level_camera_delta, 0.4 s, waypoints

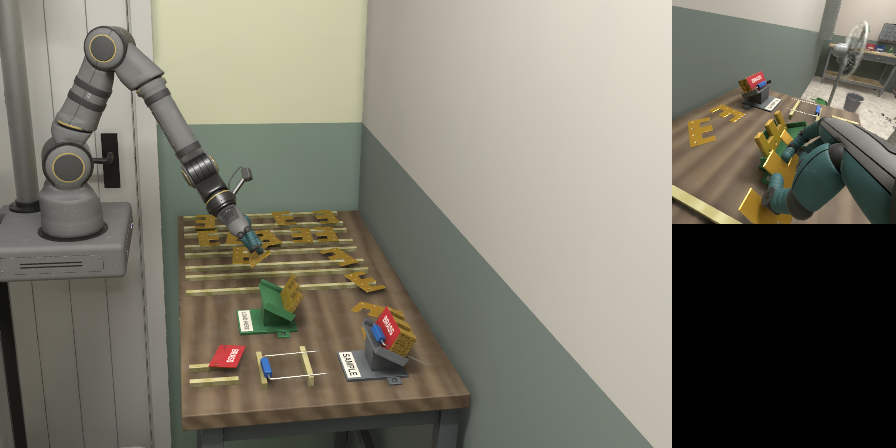R -134 663 1572, 58 81 12, 18 2 -98, 10, tips 14 23 91, 15 54 92, 5 37 53. Base. Camera 1626, 1 36 93, 100 -3 0

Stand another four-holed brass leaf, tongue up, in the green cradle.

R564498424505500467490t500507497i501493496m500500500 B500500500
